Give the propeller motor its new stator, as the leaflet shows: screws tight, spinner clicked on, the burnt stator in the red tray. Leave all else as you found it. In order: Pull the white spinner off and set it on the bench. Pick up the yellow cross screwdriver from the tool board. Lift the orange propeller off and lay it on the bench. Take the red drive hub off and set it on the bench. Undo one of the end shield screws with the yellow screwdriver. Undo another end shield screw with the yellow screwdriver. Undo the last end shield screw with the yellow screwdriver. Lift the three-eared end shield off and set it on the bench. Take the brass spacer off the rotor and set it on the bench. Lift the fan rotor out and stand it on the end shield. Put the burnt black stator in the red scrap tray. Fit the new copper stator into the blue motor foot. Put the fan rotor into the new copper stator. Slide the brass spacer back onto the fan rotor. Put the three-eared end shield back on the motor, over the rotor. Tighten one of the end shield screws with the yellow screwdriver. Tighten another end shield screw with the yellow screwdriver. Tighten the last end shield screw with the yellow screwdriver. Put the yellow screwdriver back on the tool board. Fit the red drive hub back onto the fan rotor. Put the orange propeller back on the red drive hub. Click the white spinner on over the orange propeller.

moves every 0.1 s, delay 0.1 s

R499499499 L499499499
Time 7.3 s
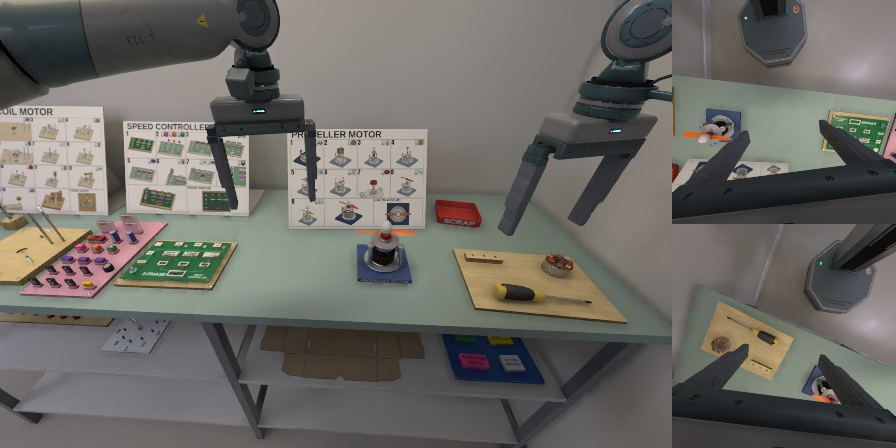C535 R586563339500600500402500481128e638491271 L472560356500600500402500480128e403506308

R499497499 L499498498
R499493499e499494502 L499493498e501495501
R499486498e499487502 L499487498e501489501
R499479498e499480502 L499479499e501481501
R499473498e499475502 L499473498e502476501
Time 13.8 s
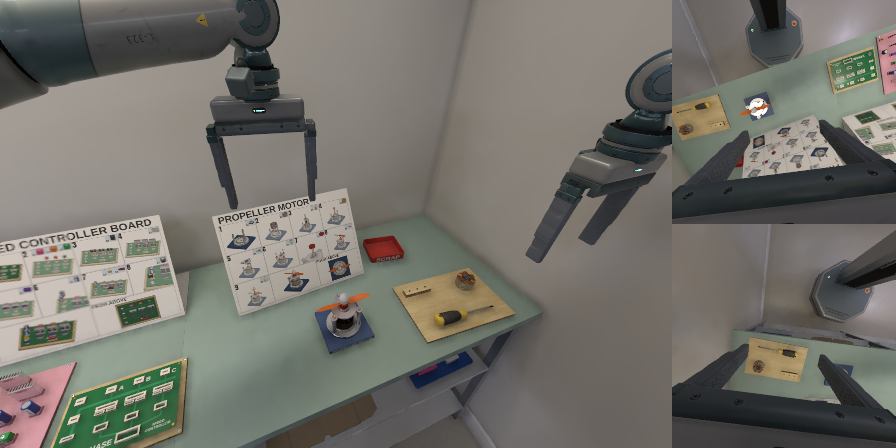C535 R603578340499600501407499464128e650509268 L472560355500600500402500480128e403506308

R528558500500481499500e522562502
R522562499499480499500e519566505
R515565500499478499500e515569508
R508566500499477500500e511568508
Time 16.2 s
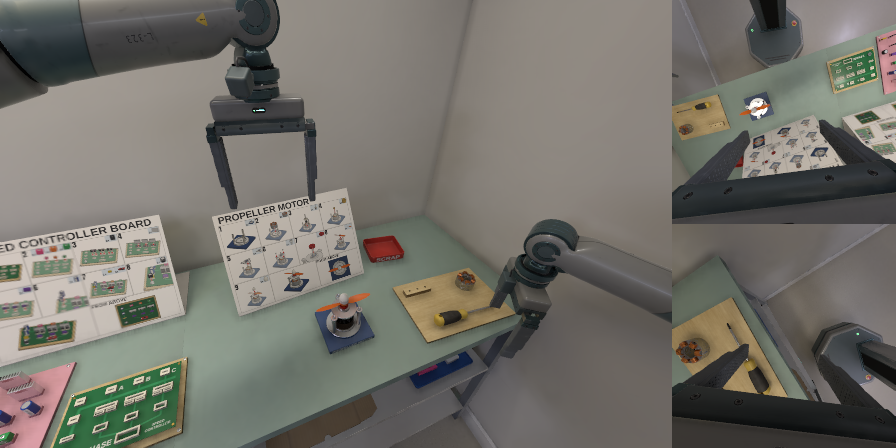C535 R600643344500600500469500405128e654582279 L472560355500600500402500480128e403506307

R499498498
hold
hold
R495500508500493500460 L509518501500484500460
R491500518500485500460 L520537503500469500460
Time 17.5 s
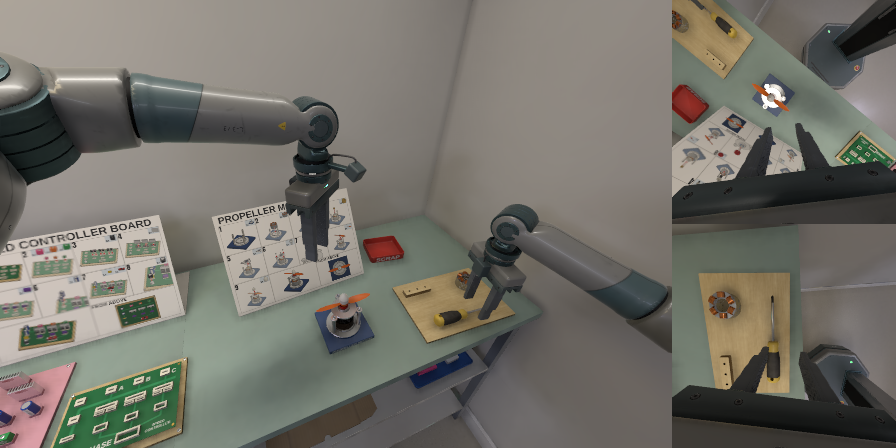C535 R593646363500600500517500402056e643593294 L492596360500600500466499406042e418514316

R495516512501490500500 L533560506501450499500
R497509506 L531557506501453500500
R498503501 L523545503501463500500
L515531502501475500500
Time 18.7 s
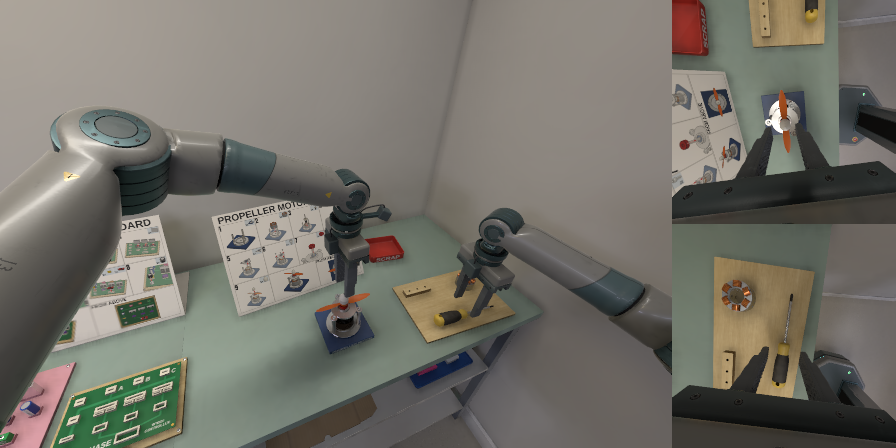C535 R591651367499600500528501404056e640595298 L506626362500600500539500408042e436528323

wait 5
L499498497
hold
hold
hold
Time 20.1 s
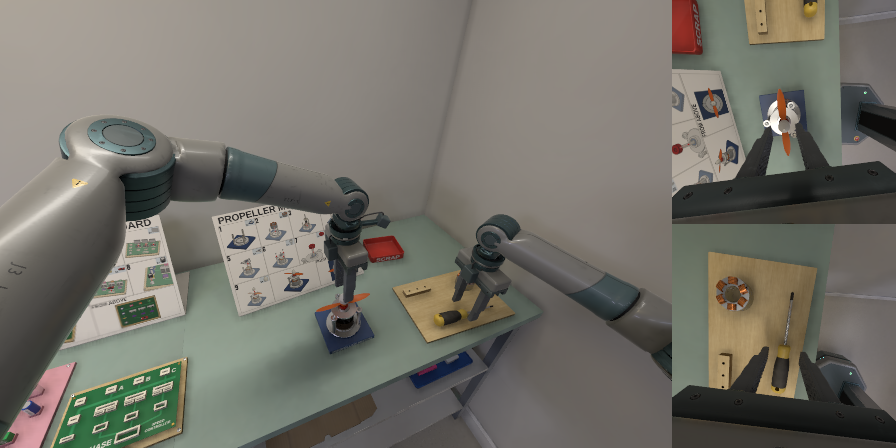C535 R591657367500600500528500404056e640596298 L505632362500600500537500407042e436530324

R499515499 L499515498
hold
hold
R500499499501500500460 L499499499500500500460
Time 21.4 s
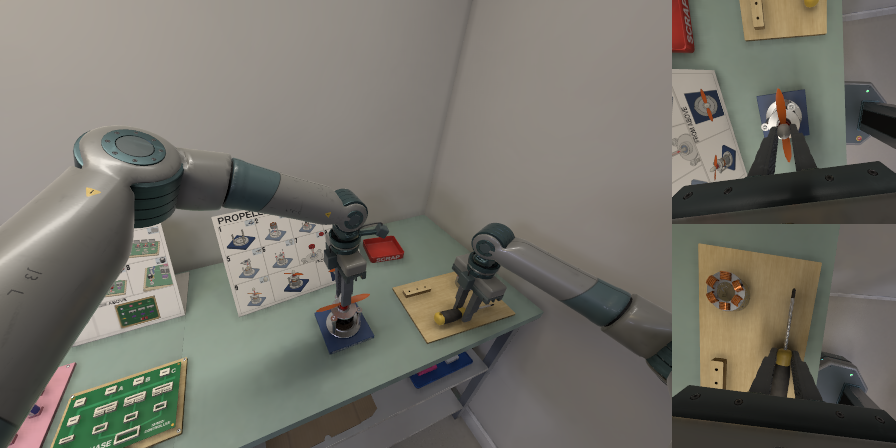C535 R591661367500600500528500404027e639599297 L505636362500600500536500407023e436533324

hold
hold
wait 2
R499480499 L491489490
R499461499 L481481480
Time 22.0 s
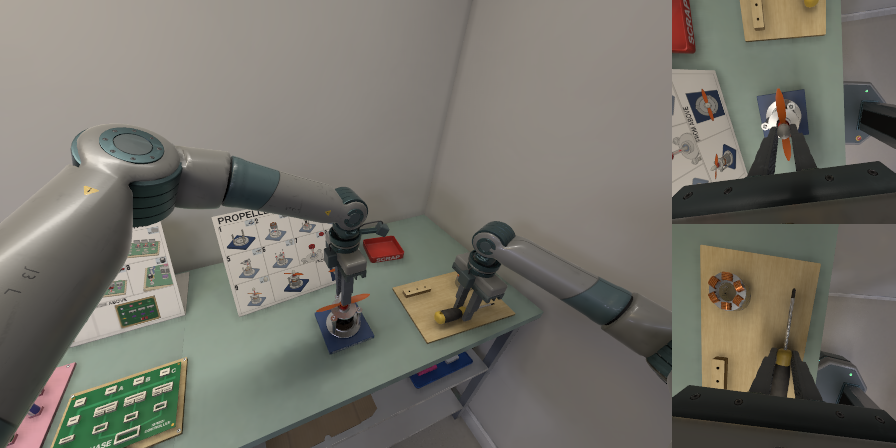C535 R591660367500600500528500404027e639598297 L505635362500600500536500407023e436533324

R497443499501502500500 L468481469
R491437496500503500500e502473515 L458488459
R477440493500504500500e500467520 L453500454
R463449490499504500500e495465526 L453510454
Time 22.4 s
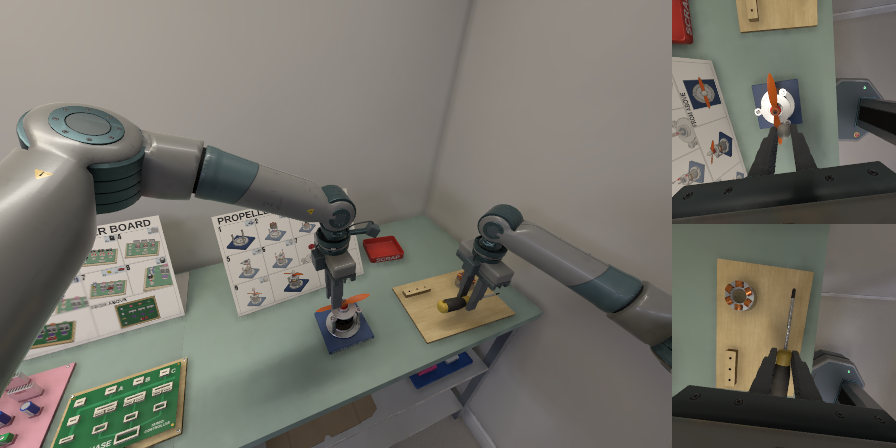C535 R590646367500600500527500404027e640593299 L497631354500600501536501407023e427526322

R449461487499504500500e488471530 L460527461
R441470484499504500500e482476533 L470542470
R437476483500504500500e477478535 L482556481
R439479484e475482534 L491562490
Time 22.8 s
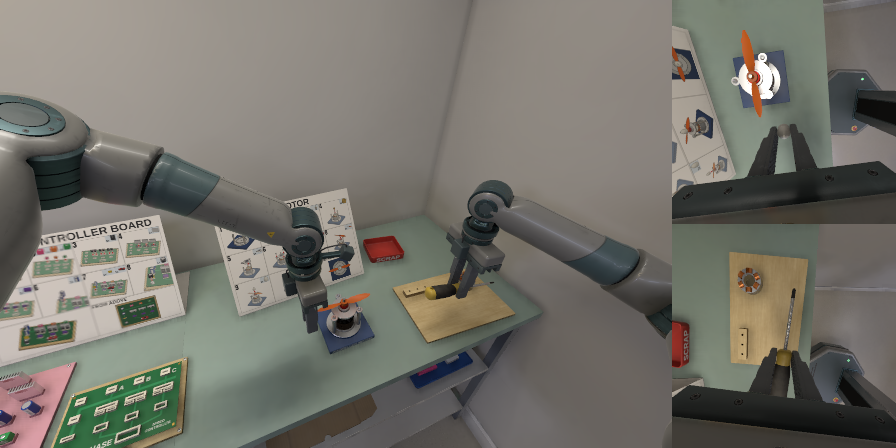C535 R576632364500600500523500403027e638583309 L484637342500600500536500407023e415525320

R455485488500502501500e480488525 L496562495
R474491492 L499557497e505546510
L499545498e500543507
L500531498e496536504
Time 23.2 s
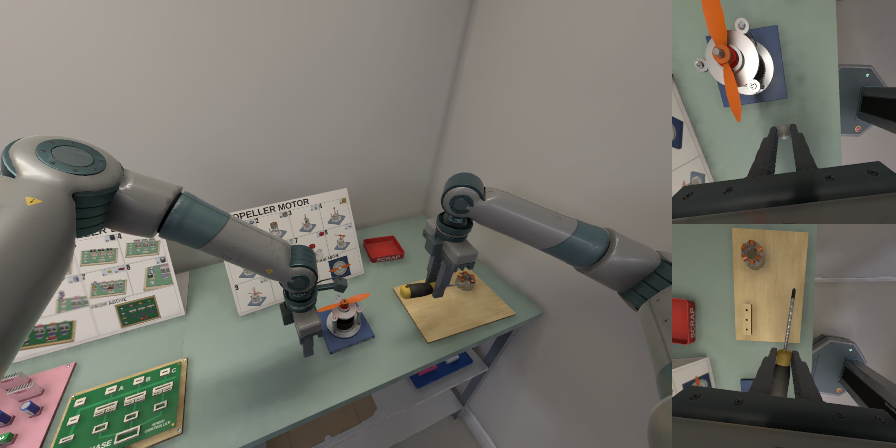C535 R561627360500600500520500402026e631578317 L482657339500600499536499407023e417537323

L499517499
L499508499
hold
hold
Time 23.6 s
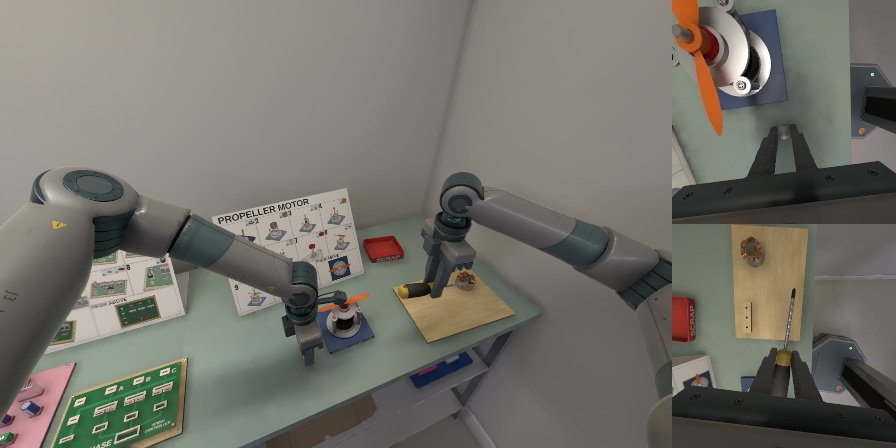C535 R560627360500600500520500402026e631578317 L482665339500600500536500407023e416546324

hold
L500500498500500500519
hold
hold
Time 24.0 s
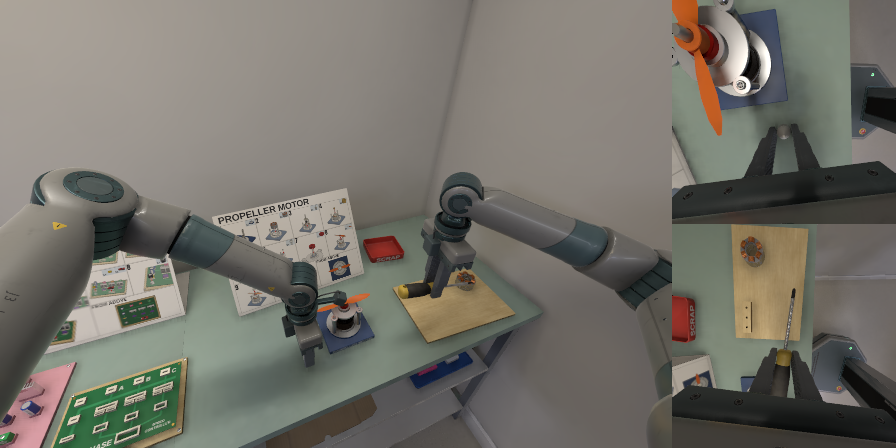C535 R560627360500600500520500402026e631578317 L482665339500600500536500407042e416546324

hold
L499489499
L499472499
L499454499
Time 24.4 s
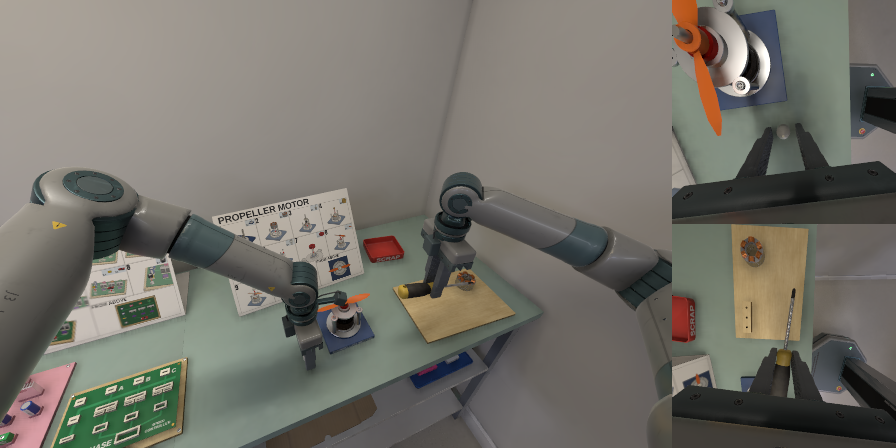C535 R560627360500600500520500402026e631578317 L482664339500600500536500407042e416546324

L499441499
L501435500e492458490
L505433504e496459490
L514439512e506466493
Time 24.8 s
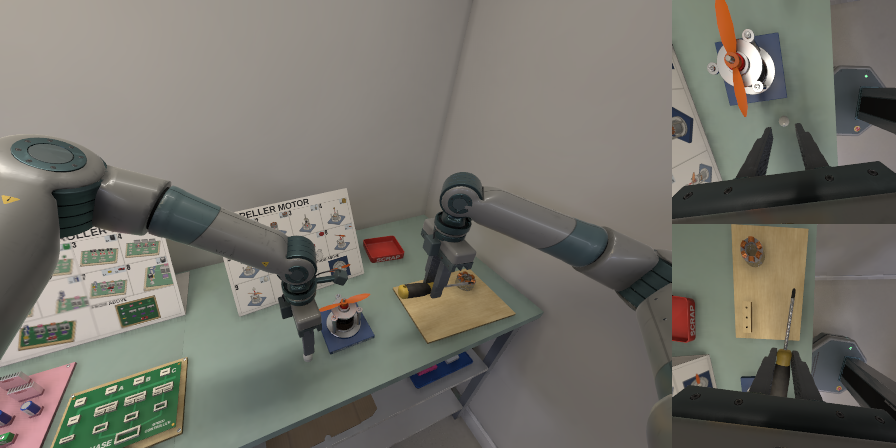C535 R560627360500600500520500402026e631578317 L482646340500600500536500407042e413535321

L525450524
L536465534500500500500
L544478542
L545489541500500500497
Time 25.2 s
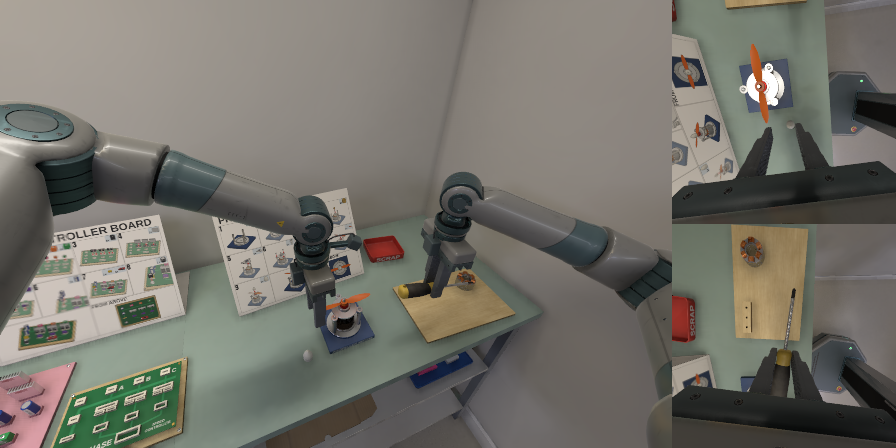C535 R560627360500600500520500402026e631578317 L491631348500600500536500407042e417526320

L539496536500500500497
L529500527
L520503519501500499500
L512505512
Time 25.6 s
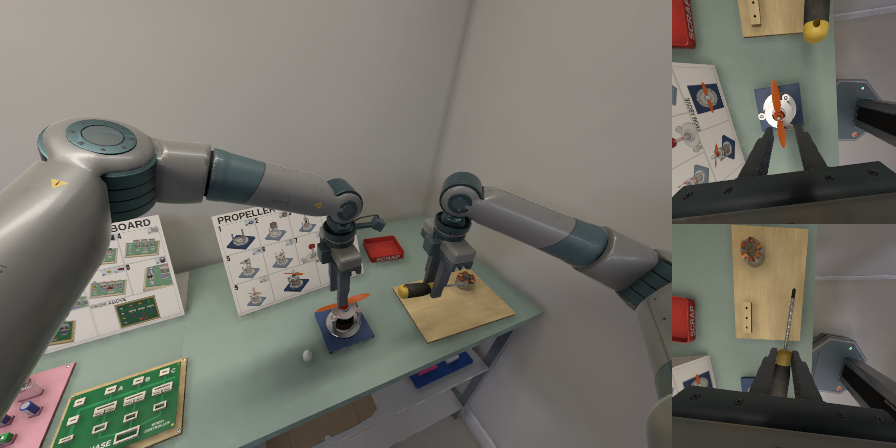C535 R560627360500600500520500402026e631578317 L503629359499600499536499407039e431531323

L506509506
L502510502
hold
hold
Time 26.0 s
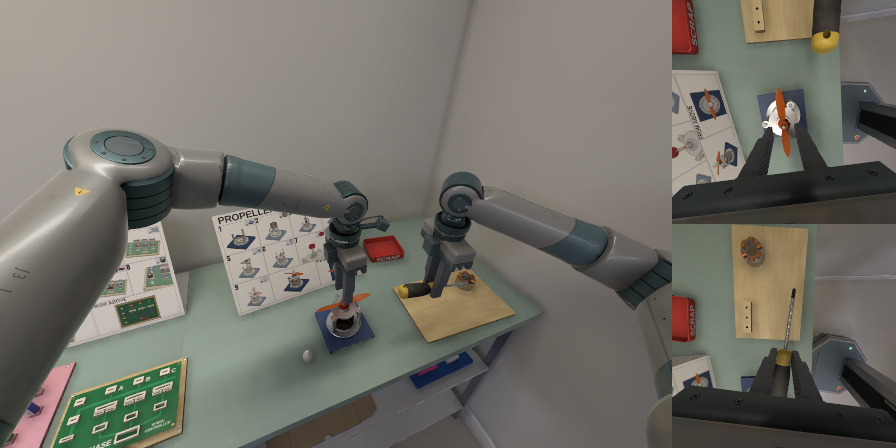C535 R560627360500600500520500402026e631578317 L505632362500600499536499407039e434534324

hold
hold
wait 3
L500509499
L500518499
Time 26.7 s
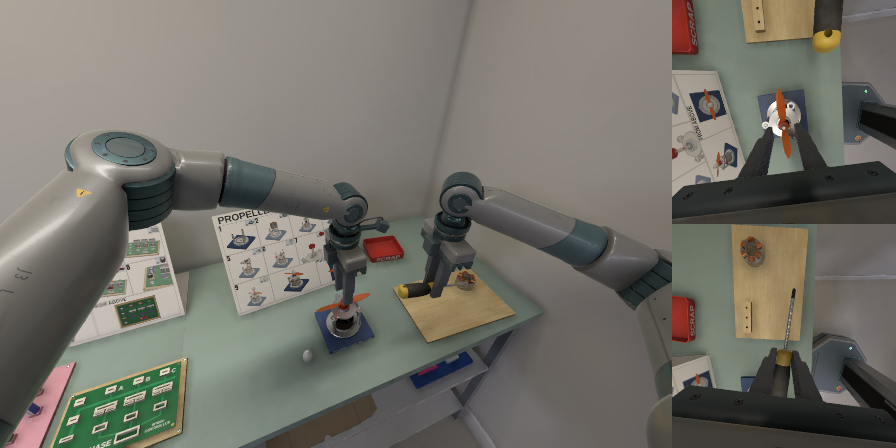C535 R560627360500600500520500402026e631578317 L505633362500600500536500407039e434534325

L500522498
L500518498
L499511499501501500500
hold
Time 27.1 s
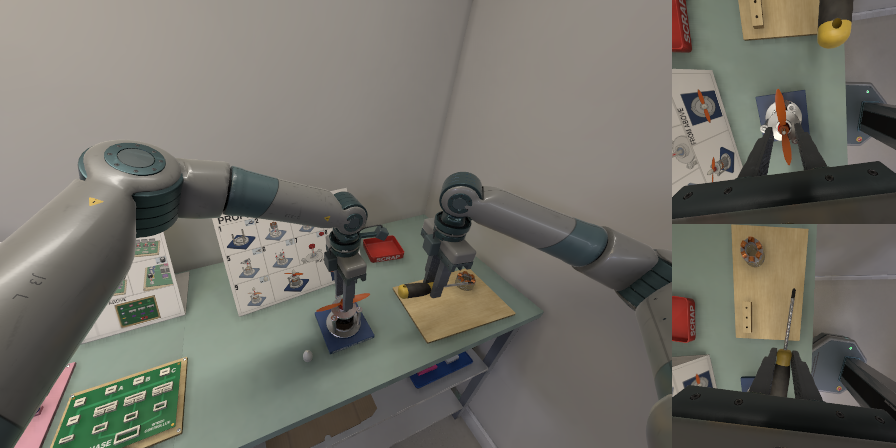C535 R560627360500600500520500402026e631578317 L506639362500600500536500407039e435538325

hold
L500499498500500500461
hold
hold
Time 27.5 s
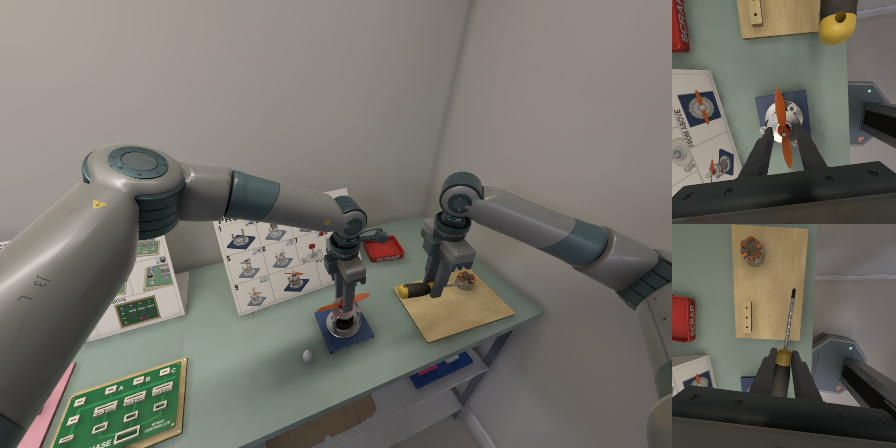C535 R560627360500600500520500402026e631578317 L506640362500600500535500406034e435539325

hold
L499497499
L499483499e501489498
L496469498
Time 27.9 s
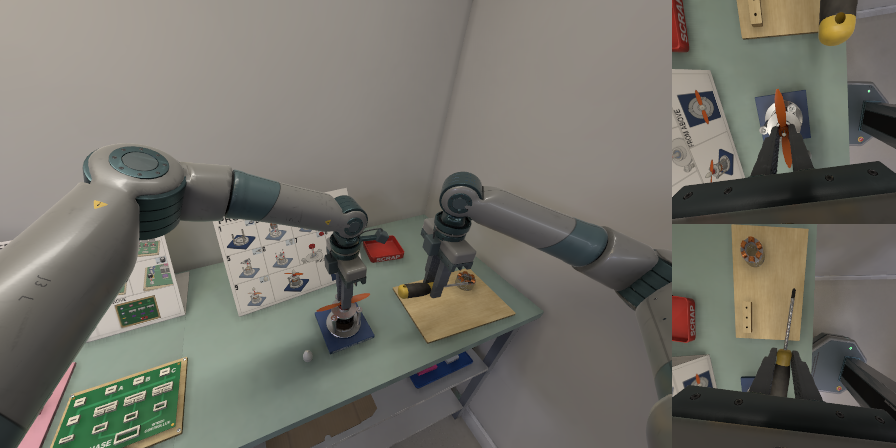C535 R560627360500600500520500402026e631578317 L506640362500600500536500407018e436539325

L478467493
L457474487
L439485483
L431493481
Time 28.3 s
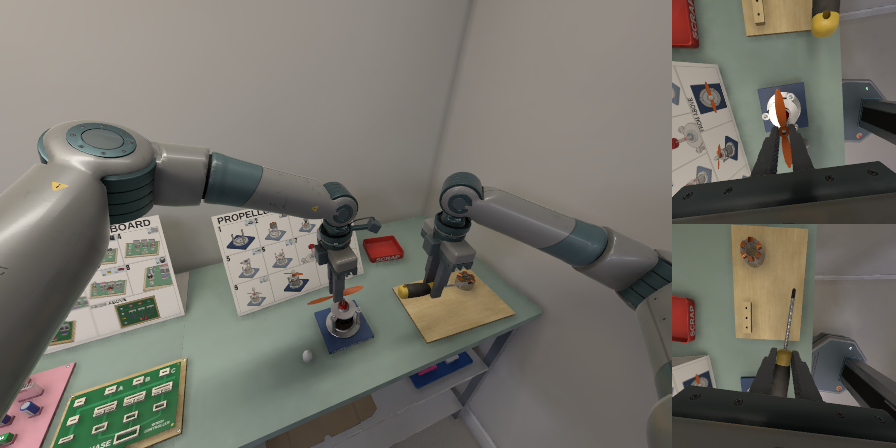C535 R560627360500600500520500402026e630578317 L498631360500600501536501407018e429532324

L428499480
L430506480e441496482
L438520481
L448536484
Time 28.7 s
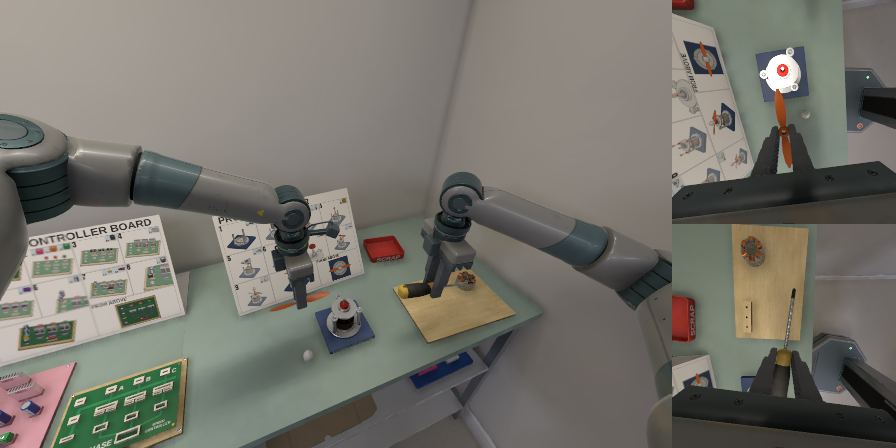C535 R560627360500600500520500402026e631578317 L476631354500600501535500407018e409528319

L465552489
L480563494
L491567496e504543510
L497565498
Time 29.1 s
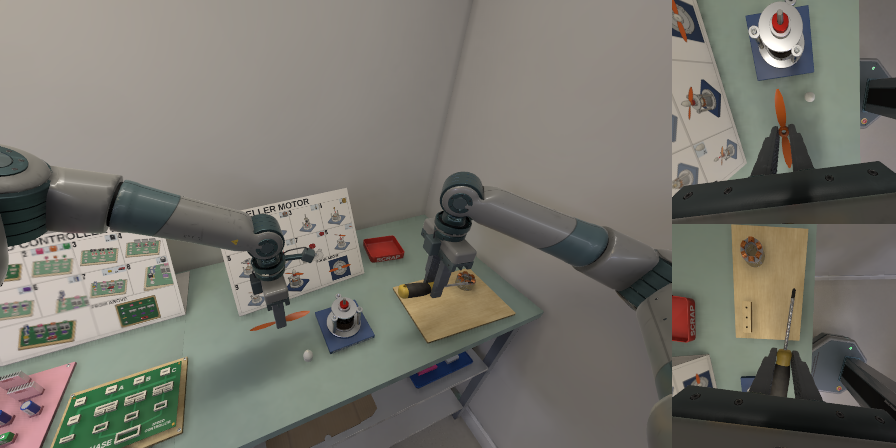C535 R560626360500600500520500402026e631578317 L465648352500600500536499407018e400535317

L500551498
L499536498
L499519499
hold
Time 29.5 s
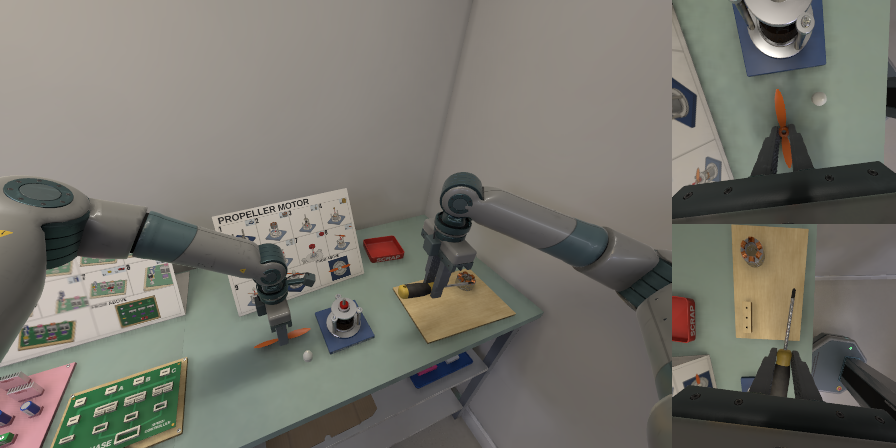C535 R560627360500600500520500402026e631578317 L465664351500600500536500407018e402547320

hold
hold
L500500498500500500522
hold
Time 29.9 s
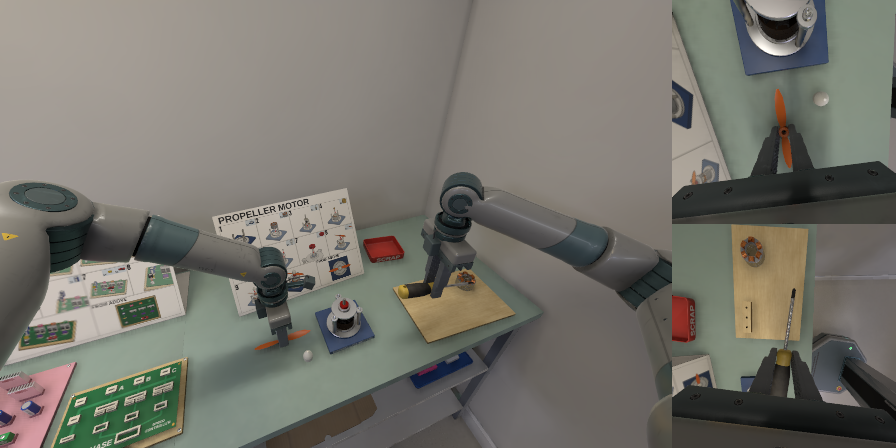C535 R560627360500600500520500402026e631578317 L465665352500600500536500407020e402549320

hold
hold
L499496499
L499480499
L499461499
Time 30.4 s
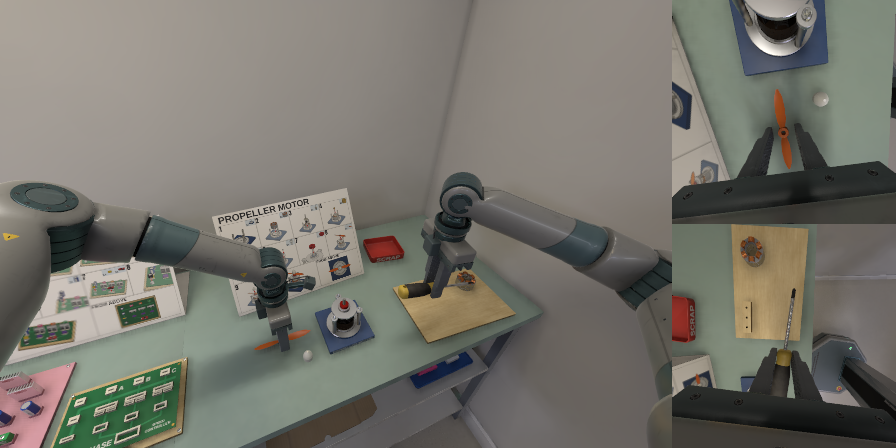C535 R560627360500600500520500402026e631578317 L465665351500600500536500407040e402549320

L500444499
L500437499e494459491
L506434500
L513436502
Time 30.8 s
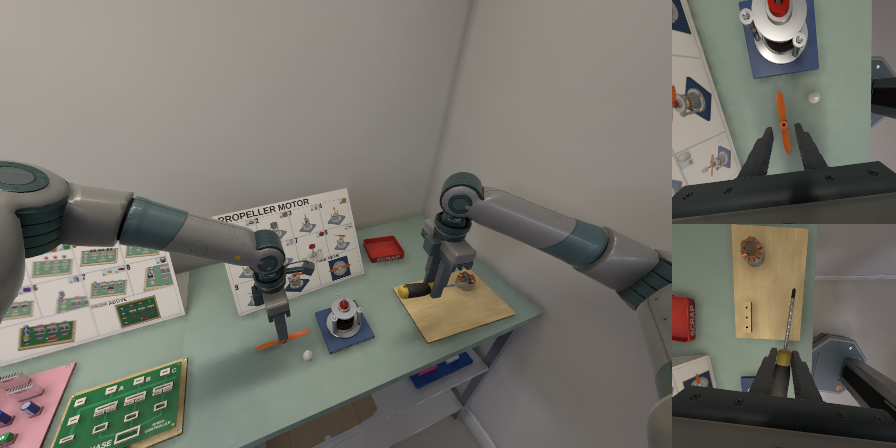C535 R560627360500600500520500402026e631578317 L465651351500600500536500407040e400539318

L529446506
L543459510
L554474513
R500499499 L561485514500500500503e554500516
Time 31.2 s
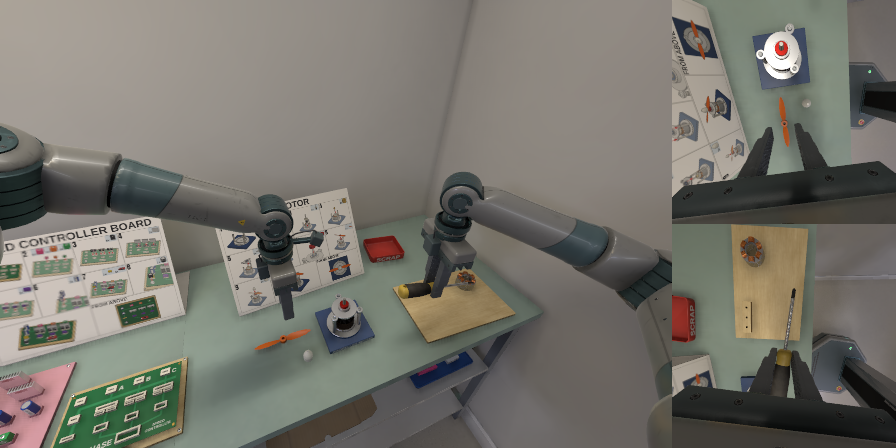C535 R560627360500600500520500402026e631578317 L472633353500600500536500407040e404528317

L564492515e559505516
L563495515
L555498513
L544500510
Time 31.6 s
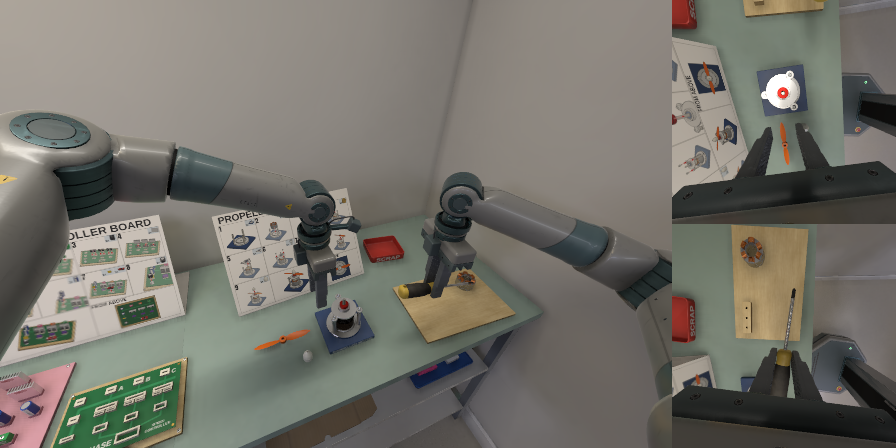C535 R560627360500600500520500402026e631578317 L492629358500600500536500407043e422529322

L530502506
L520504504
L511507502
L505510500
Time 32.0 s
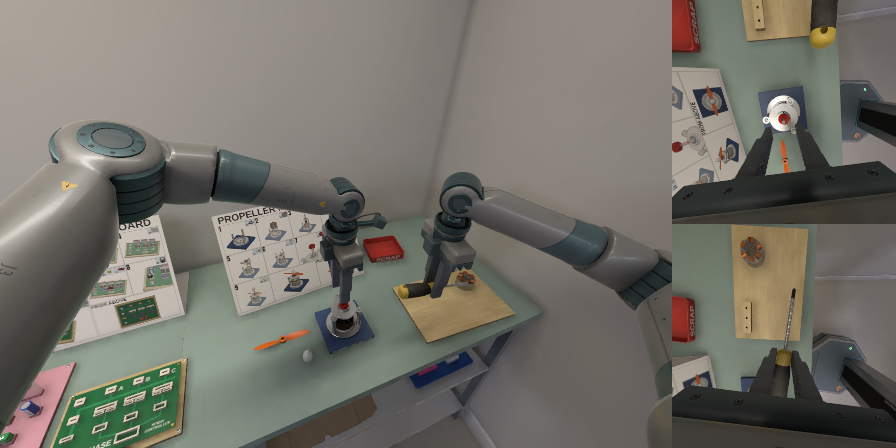C535 R560627360500600500520500402026e631578317 L504630361500600500536500407043e433532324

L501508500
hold
hold
hold
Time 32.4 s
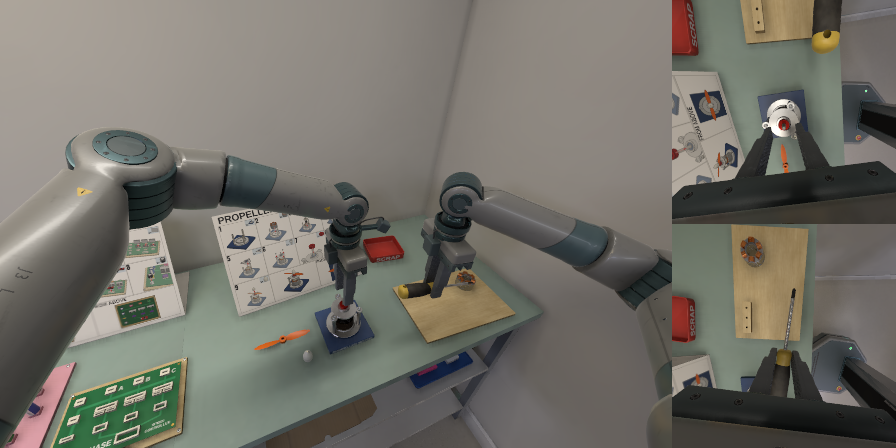C535 R560627360500600500520500402026e631578317 L506633362500600500536500407043e435534324

hold
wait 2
L499513499
L499525499
L499529498
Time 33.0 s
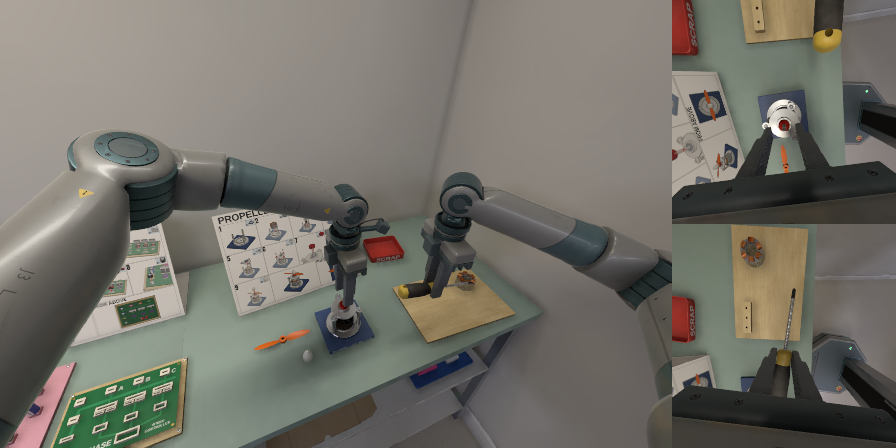C535 R560627360500600500520500402026e631578317 L506635362500600500536500407043e435534325

L499523499
L500513499
hold
hold
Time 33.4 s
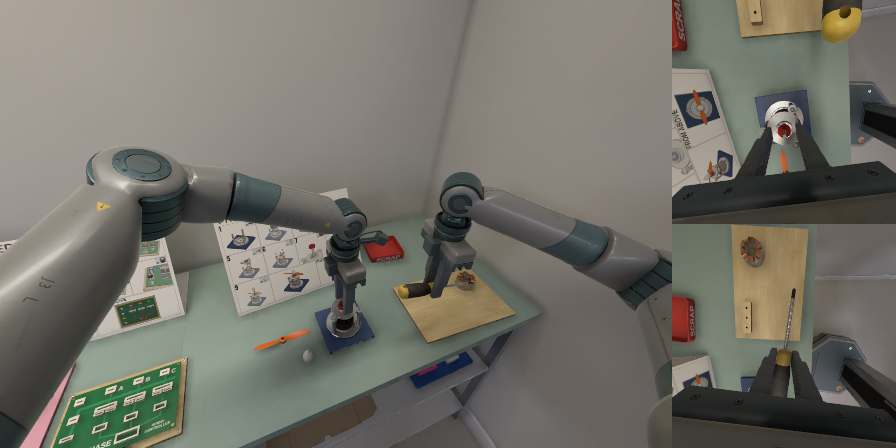C535 R560627360500600500520500402026e631578317 L506642362500600500536500407043e436540325

L499499498500500500460
L499499499500500500460
L499499499500500500469
hold
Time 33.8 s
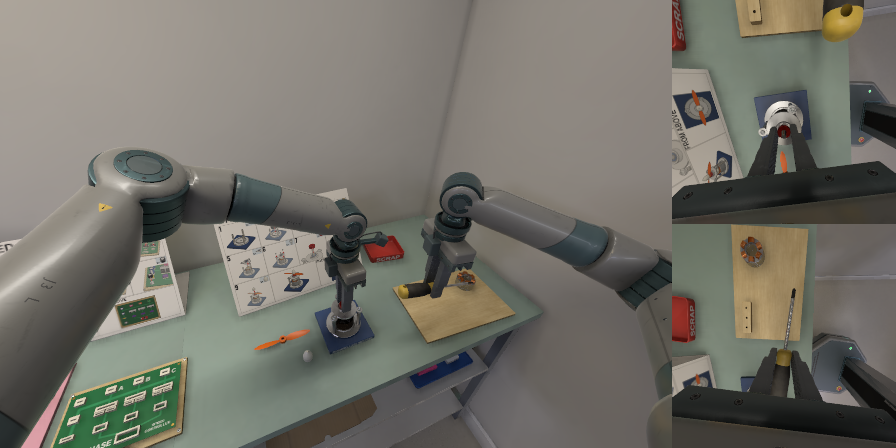C535 R560627360500600500520500402026e631578317 L506642362500600500536500407023e436540326

L499496498
L499485498
L497471497
L488465490
L476466481e474471492
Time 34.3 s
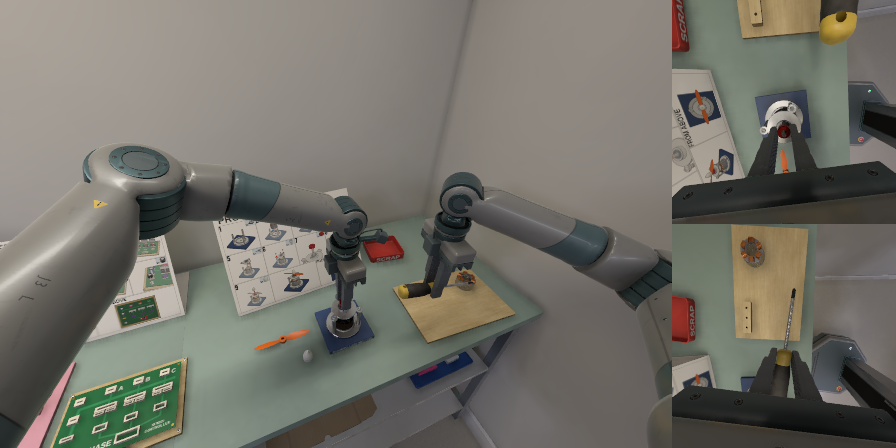C535 R560627360500600500520500402026e631578317 L505639362500600500536500407023e435538325

L460476469
L451486463
L446494458
L444499457
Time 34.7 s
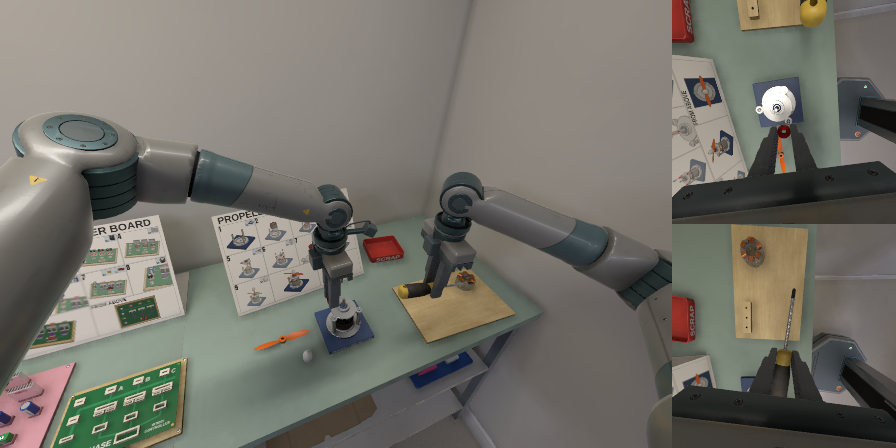C535 R560627360500600500520500402026e631578317 L496630355500600501536501407023e424528322

L444503456
L445510457e450494482
L453524462e462505488
L462539470e473518495
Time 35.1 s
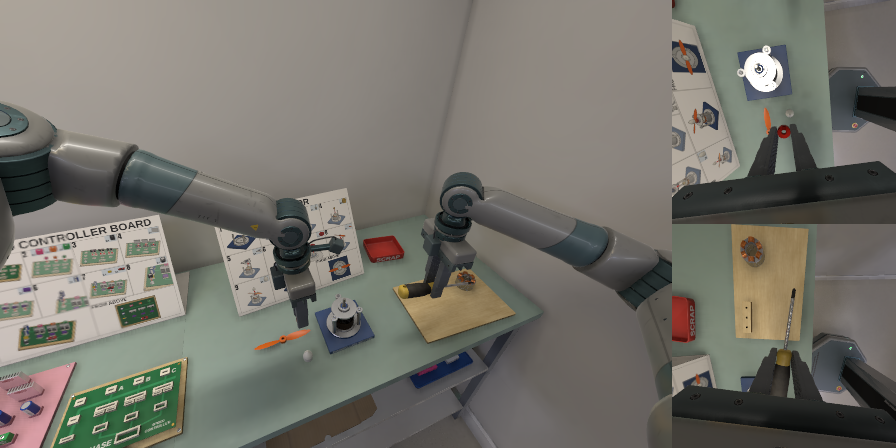C535 R560627360500600500520500402026e631578317 L478631341500600501536501407023e406524317

L476554480e486532504
L488563490e500542511
L495565495
L498561497e504550511
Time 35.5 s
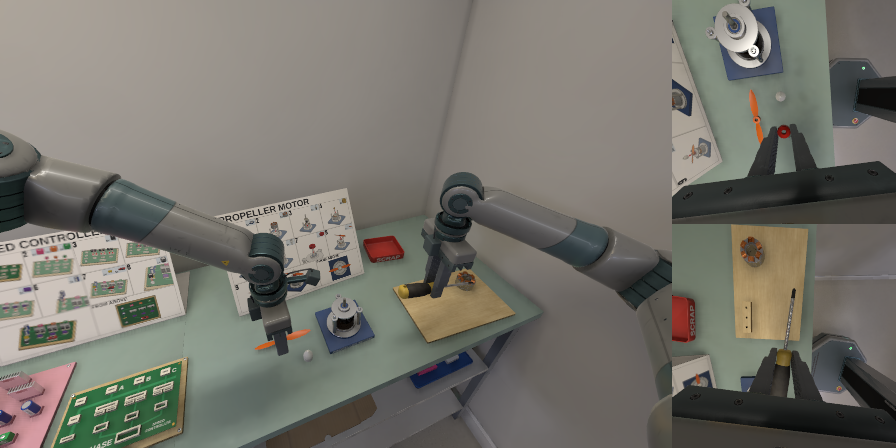C535 R560627360500600500520500402026e631578317 L469646335500600500536500407023e400531317

L499548498e499548507
L499533498e496540503
L499518498e496524501
Le497514500
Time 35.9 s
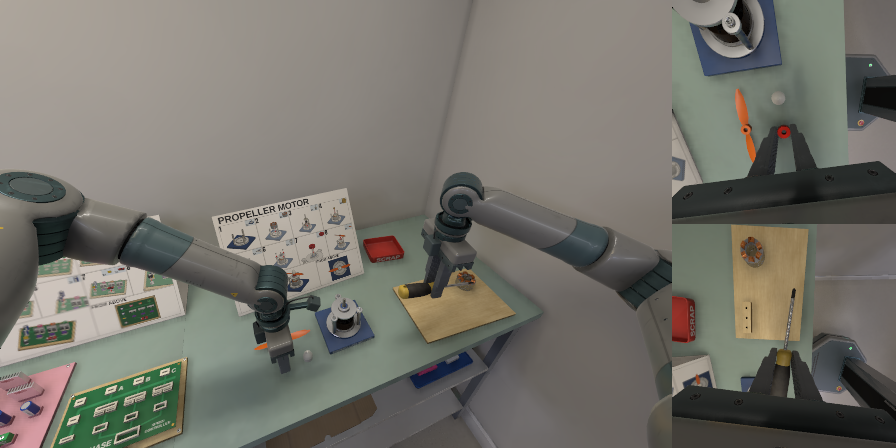C535 R560627360500600500520500402026e631578317 L468663334500600499535500407023e401546319

hold
hold
hold
L499500499500500500519
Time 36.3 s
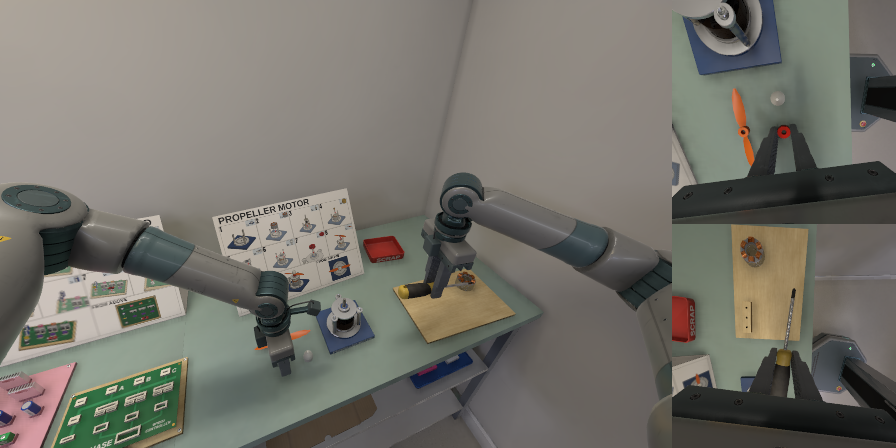C535 R560627360500600500520500402026e631578317 L468666334500600500536500407023e400549319

hold
hold
hold
R498495498500500501500
R495478497499500506500
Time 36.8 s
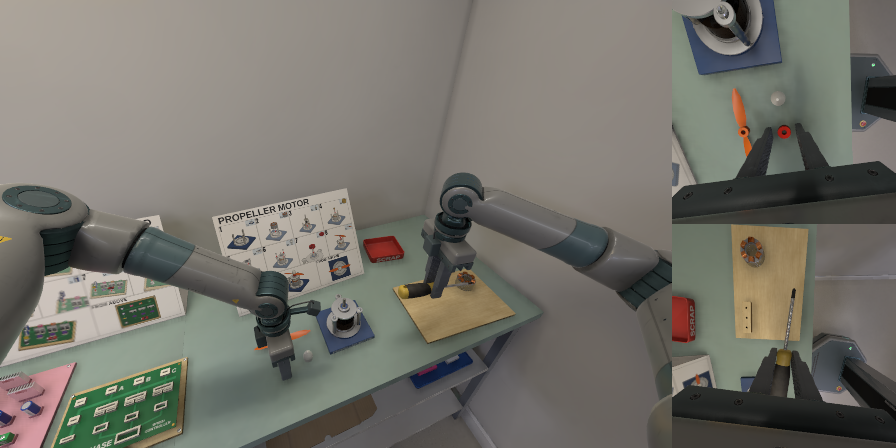C535 R560627360500600500520500402026e631578317 L468666334500600500536500407042e400549319

R489461496497500513500 L500496499500501499500
R474456491496500518500 L501478499501508496500
R458463484495500521500 L501456499503517493500
R443476478495500521500 L501438500508530490500e466460479
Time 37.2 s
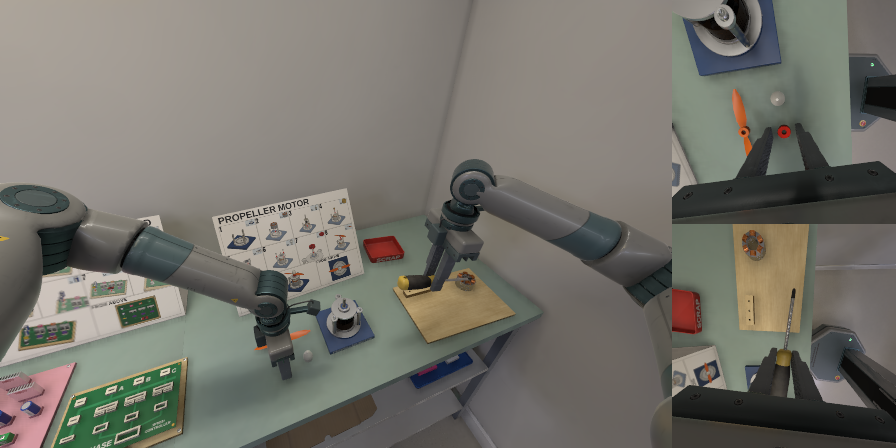C535 R557618359489599498520500402026e633575316 L468664334501600500534500406042e399549319

R435486475495500521500 L500429500512540487500e458457471
R432492474496500521500 L498425499516545487500e450457463
R431494473496500521500 L497423498520547487500e446462456
R431495473496500521500 L496423497522548487500e445468451
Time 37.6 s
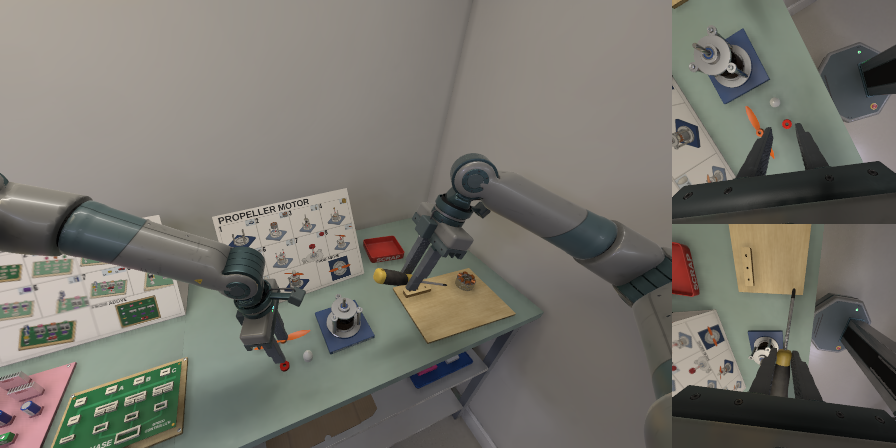C535 R538612353467594493520500402026e630578318 L469643334515599508497509400042e387535311

R431496473495500521500 L496423496523548487500e445475447
R432496474496500520500 L496425496523546488500e446483446
R434496475496500519500 L496427495523544488513e449499448
R440497477496500518500 L497427495523544488500e449523452
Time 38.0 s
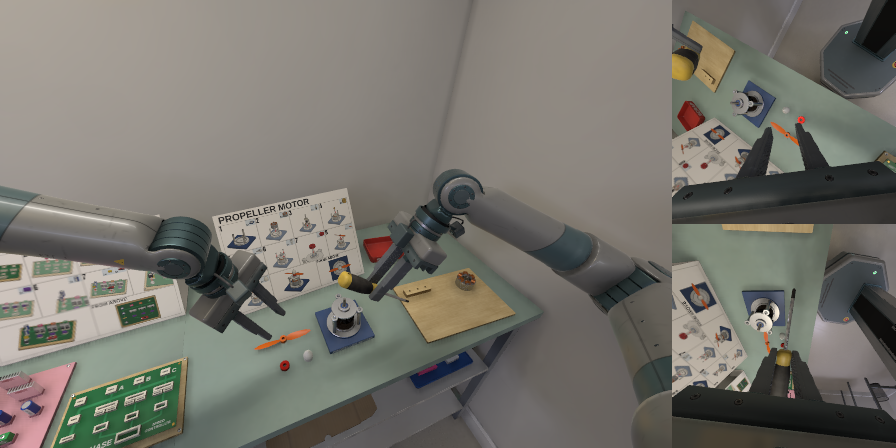C535 R517611345447584489520500402026e625586321 L468619334536592518451535420042e369525295

R446498479497500516500 L497427494523544488500e452546459
R460499484497500512500 L506433496521541489500e468552478
L518443498518535490500
L535467503513525493500
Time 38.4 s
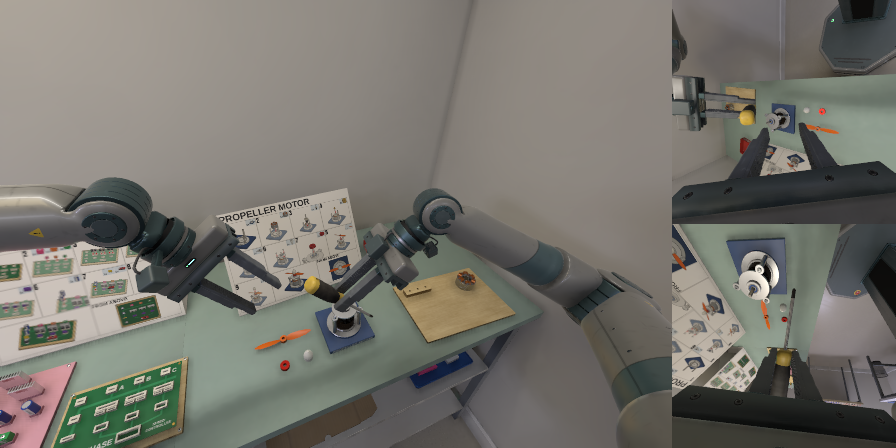C535 R499611339433573486520500402026e618594323 L468596333556581518428558462055e355534281

L548493507
R501499499500500501500 L552517509
L548532508501502499500e532512539
L541538507
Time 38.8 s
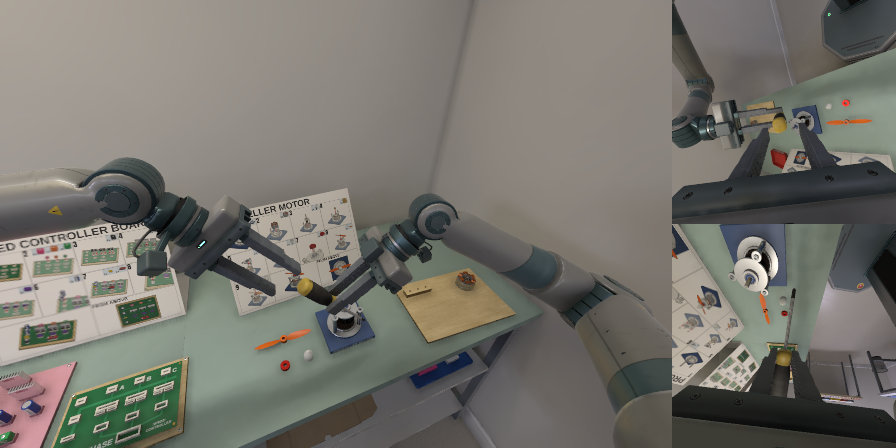C535 R497611338431571486520499402026e617596323 L480590335564576514426565485055e360540289

L535539506
L529534504
L523526503
L515516501
